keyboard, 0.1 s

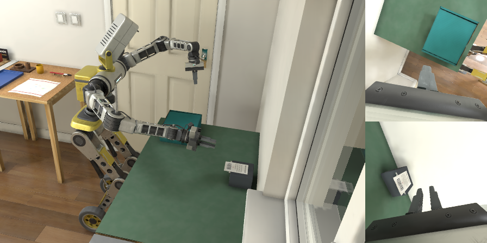R 193 931 1378, 97 11 -22, 11 -99 -3, 18. L 119 844 1907, 12 96 -24, -99 13 2, 0. Base. Camera 1124, 2 51 86, 100 -5 0

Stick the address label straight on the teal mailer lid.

R> f10 L> f10
